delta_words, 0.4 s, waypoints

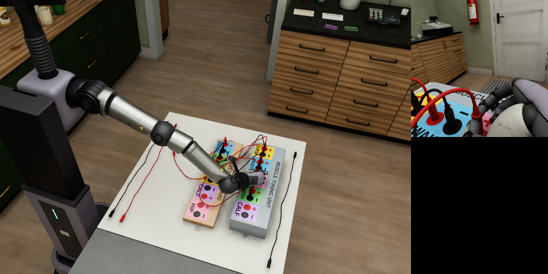R 217 1086 930, 19 55 81, 98 -6 -18, 1, tips 16 29 91, 16 47 92, 6 38 53, -8 37 47. Base. Camera 1185, 0 69 72, 100 -1 0

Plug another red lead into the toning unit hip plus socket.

R left 1 down 2 near 2 ccw 1 tipright 2 close 1t503524484i506477479m500500500r500500500 B500500500
